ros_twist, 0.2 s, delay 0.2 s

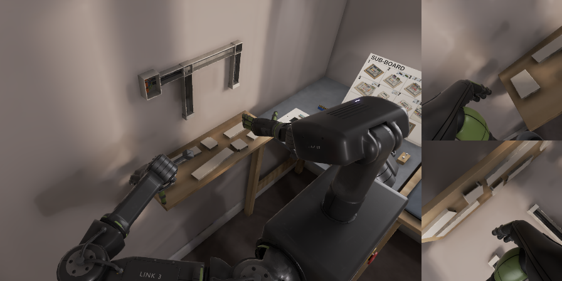R 494 -347 1028, 71 -69 -10, 63 69 -36, 96, tips 15 -12 123, 21 106 124, 4 106 125, -13 107 122, -28 104 102. L 510 152 983, 0 0 -100, -100 0 0, 96, tips 15 12 123, 21 -106 124, 4 -106 125, -13 -107 122, -28 -104 102. Base. Camera -69 434 1769, 54 -50 -68, -67 -74 1

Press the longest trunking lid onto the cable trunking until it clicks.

right_twist: {linear: {x: -0.046, y: 0.068, z: -0.072}, angular: {x: 1.46, y: 0.28, z: -0.74}}
right_gripper: {position: 0.096}
right_thumb: {thumb_x: 0.000, thumb_y: 0.000, thumb_z: 0.000}
right_index: {index_x: 0.000, index_y: 0.000, index_z: 0.000}
right_middle: {middle_x: 0.000, middle_y: 0.000, middle_z: 0.000}
right_ring: {ring_x: 0.000, ring_y: 0.000, ring_z: 0.000}
right_little: {little_x: 0.000, little_y: 0.000, little_z: 0.000}
left_twist: {linear: {x: 0.000, y: 0.000, z: 0.000}, angular: {x: 0.00, y: 0.00, z: 0.00}}
left_gripper: {position: 0.096}
left_thumb: {thumb_x: 0.000, thumb_y: 0.000, thumb_z: 0.000}
left_index: {index_x: 0.000, index_y: 0.000, index_z: 0.000}
left_middle: {middle_x: 0.000, middle_y: 0.000, middle_z: 0.000}
left_ring: {ring_x: 0.000, ring_y: 0.000, ring_z: 0.000}
left_little: {little_x: 0.000, little_y: 0.000, little_z: 0.000}
cmd_vel: {linear: {x: 0.000, y: 0.000}, angular: {z: 0.00}}
